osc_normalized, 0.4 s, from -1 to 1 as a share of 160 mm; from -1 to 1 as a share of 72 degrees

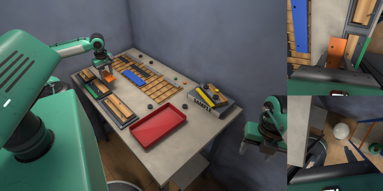R 604 -151 120, 0 -1 -100, 70 -71 0, 61. L 284 576 82, 0 0 -100, -96 -26 0, 49. Base. Camera 216 -269 652, 23 69 -68, 92 -39 -9

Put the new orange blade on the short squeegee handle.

[0.000, 0.000, 0.000, 0.000, 0.000, 0.000, -0.10, -0.540, 0.548, 0.002, 0.000, 0.000, 0.000, 0.27, 0.000, 0.000, 0.000]
